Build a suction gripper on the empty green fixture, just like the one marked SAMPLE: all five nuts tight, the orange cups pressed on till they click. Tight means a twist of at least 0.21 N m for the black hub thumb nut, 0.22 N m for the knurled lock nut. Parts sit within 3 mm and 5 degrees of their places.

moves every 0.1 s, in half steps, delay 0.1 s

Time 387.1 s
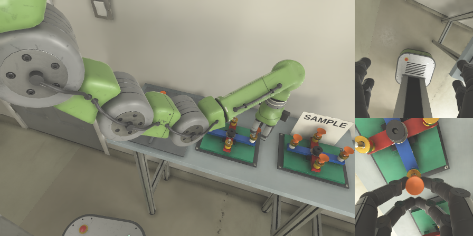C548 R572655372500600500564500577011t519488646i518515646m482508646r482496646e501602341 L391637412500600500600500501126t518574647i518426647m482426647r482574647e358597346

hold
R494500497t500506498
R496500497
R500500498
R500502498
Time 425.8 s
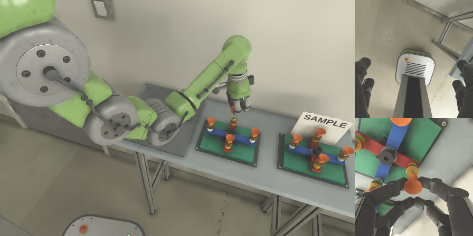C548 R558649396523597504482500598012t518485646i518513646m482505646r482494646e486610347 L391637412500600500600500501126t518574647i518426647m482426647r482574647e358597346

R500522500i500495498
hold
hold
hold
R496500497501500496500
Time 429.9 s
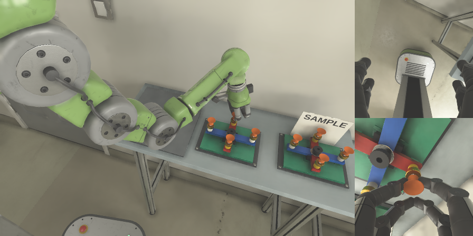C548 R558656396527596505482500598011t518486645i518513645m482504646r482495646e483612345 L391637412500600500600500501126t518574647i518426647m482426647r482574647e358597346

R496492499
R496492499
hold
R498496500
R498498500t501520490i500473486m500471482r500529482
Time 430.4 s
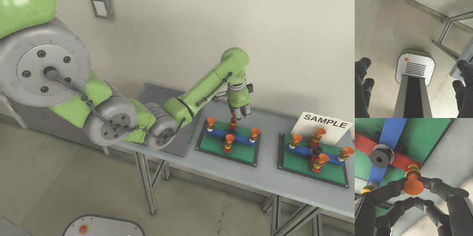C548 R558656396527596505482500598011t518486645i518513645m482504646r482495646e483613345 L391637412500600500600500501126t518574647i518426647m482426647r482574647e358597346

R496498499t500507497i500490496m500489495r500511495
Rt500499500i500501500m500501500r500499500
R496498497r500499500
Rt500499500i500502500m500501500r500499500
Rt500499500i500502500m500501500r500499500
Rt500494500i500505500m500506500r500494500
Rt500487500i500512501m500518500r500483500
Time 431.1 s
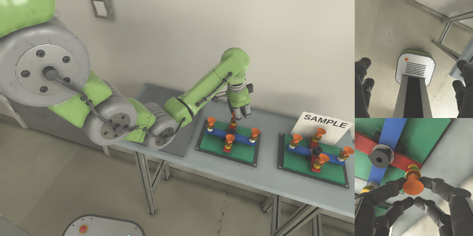C548 R558656396527596505482500598017t518483646i518516646m482508647r482492647e483612345 L391637412500600500600500501126t518574647i518426647m482426647r482574647e358597346

Rm500519500r500482500
Rt500494501i500507501m500514500
Rt500501500
hold
R498496498t500498500i500503500m500504500r500496500
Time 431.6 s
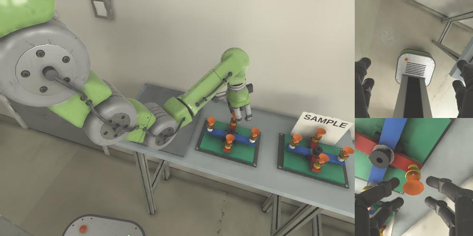C548 R558656396527596505482500598039t518472647i518527647m482526647r482474647e483612345 L391637412500600500600500501126t518574647i518426647m482426647r482574647e358597346

R496482497t500492500i500509500m500509500r500491500
R493464495500498502500t500489500i500511500m500511500r500489500
R481444482499494506500
R467434468498488510500
R450436449498480514500
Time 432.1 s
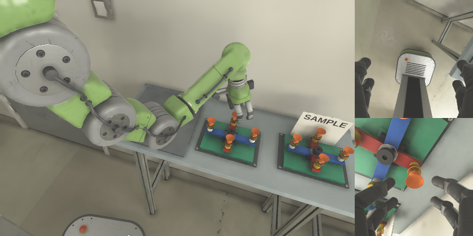C548 R557650395525597505480500598057t518463646i518536647m482536647r482464647e483612345 L391637412500600500600500501126t518574647i518426647m482426647r482574647e358597346

R438448436495474517500
R435458434493474519500
R436466438491474519500
R439470443491476519500
R441472443491476519500
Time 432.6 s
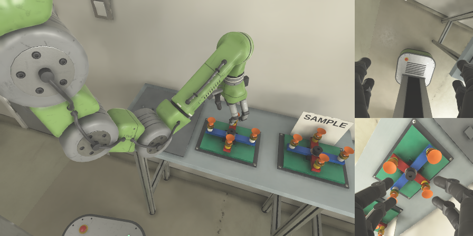C548 R540637379510599505459500591060t518462646i518538647m482538647r482462647e476608336 L391637412500600500600500501126t518574647i518426647m482426647r482574647e358597346

R448474448491480515500
R460482461494484511500
R476490475495490507500
R488496490
R496498497
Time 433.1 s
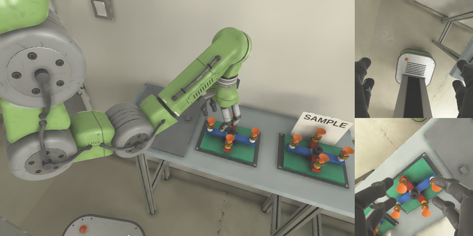C548 R530632369500600500446500584060t518462646i518538647m482538647r482462647e469597331 L391637412500600500600500501126t518574647i518426647m482426647r482574647e358597346

hold
hold
hold
hold
hold
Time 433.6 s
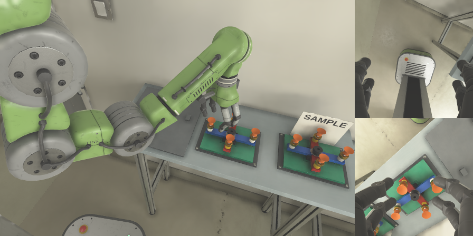C548 R530632369500600500446500584060t518462646i518538647m482538647r482462647e470597331 L391637412500600500600500501126t518574647i518426647m482426647r482574647e358597346

hold
hold
hold
hold
hold
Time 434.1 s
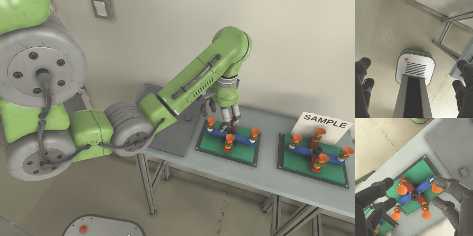C548 R530632369500600500446500584060t518462646i518538647m482538647r482462647e470597331 L391637412500600500600500501126t518574647i518426647m482426647r482574647e358597346

hold
hold
hold
hold
hold
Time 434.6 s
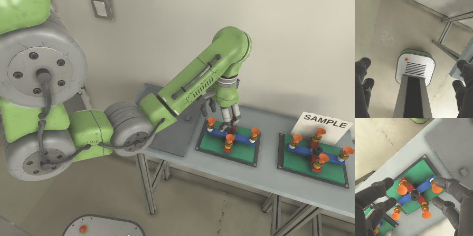C548 R530632369500600500446500584060t518462646i518538647m482538647r482462647e470597331 L391637412500600500600500501126t518574647i518426647m482426647r482574647e358597346

done
